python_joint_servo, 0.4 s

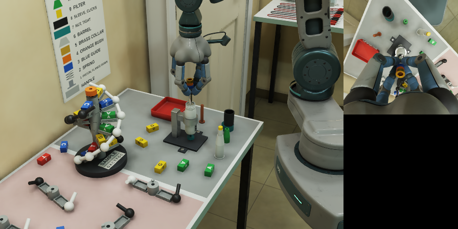R joints 99 -76 3 114 0 63 -65, 334 -288 185, 0 0 -100, 73 68 0, 12, tips 0 -16 157, 15 0 157, 0 15 157, -15 0 158. Torso joints 551. Base. Camera 563 723 727, -14 -84 -52, -98 19 -3
arm.servo_j([1.719, -1.327, 0.053, 1.982, 0.001, 1.102, -1.143])
arm.gripper.move(0.012)
arm.move_thumb(0.000, -0.016, 0.157)
arm.move_index(0.015, 0.000, 0.157)
arm.move_middle(0.000, 0.015, 0.157)
arm.move_ring(-0.015, 0.000, 0.158)
torso.move(0.551)
base.move(0.000, 0.000, 0.000)

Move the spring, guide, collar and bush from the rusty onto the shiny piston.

arm.servo_j([1.721, -1.328, 0.066, 2.004, 0.001, 1.066, -1.143])
arm.gripper.move(0.000)
arm.move_thumb(0.000, -0.010, 0.154)
arm.move_index(0.004, 0.000, 0.151)
arm.move_middle(0.000, 0.004, 0.152)
arm.move_ring(-0.002, 0.000, 0.151)
